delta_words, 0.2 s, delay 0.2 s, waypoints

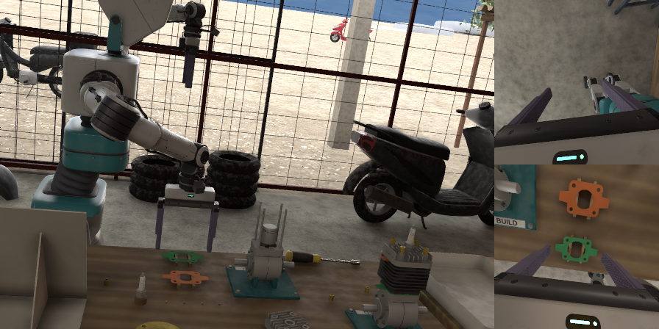R -92 592 1379, 0 100 0, -98 0 -17, 128. L -194 221 2021, 0 100 0, 18 0 -98, 128. Base. Camera 638, 3 24 97, 99 -14 0

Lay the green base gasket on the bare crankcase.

R right 1 down 12 away 1 tipaway 0 L left 1 away 1 B500500500
